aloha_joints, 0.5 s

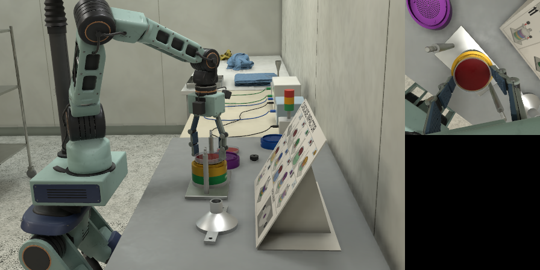R joints 67 34 92 123 -39 64 -16, 388 45 970, 1 -1 -100, 88 -48 1, 86. Torso joints 305. Base. Camera 532 -1381 1442, -11 95 -28, 99 10 -4
[1.162, 0.593, 1.608, 2.154, -0.682, 1.115, -0.278, 0.62, 0.305, 0.000, 0.000, 0.000]

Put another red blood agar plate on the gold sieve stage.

[1.146, 0.596, 1.584, 2.164, -0.694, 1.094, -0.272, 0.58, 0.305, 0.000, 0.000, 0.000]
